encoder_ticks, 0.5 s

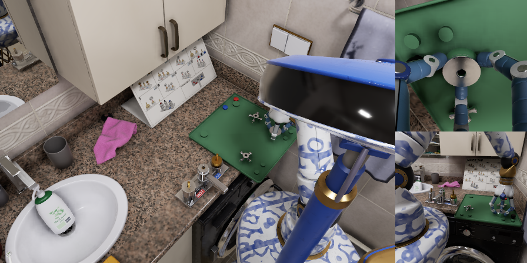R joints -2 35 -21 108 18 40 -112, 492 -106 29, 0 0 -100, 12 99 0, 42, tips 0 -28 146, 26 15 146, -26 15 146. Torso joints 569. Base. Camera -260 428 1071, 61 -17 -77, -26 -97 1
2020,2444,1814,3282,2257,2501,770,42,0,-28,146,26,15,146,-26,15,146,569,0,0,2048

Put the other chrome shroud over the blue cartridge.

1975,2383,1802,3307,2227,2531,812,27,0,-16,142,10,5,140,-9,6,140,569,0,0,2048
